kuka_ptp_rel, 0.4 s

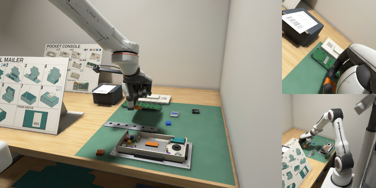R joints 47 31 105 -108 -36 89, 562 -366 842, 3 -1 -100, 100 1 3, 5, tips 24 47 155, 25 85 157, 9 62 94, -14 58 84, -30 58 76. Torso joints 495. Base. Camera -175 -573 1199, 91 21 -36, 21 -98 -4

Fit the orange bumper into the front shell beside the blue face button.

PTP_REL {A1 7.67, A2 -5.96, A3 8.33, A4 2.43, A5 -2.50, A6 -6.14}
GRIP(0.0)
SET_middle({middle_x 0.0, middle_y 0.5, middle_z -2.8})
SET_ring({ring_x -0.2, ring_y 1.3, ring_z -2.6})
SET_little({little_x -0.5, little_y 1.0, little_z -2.0})
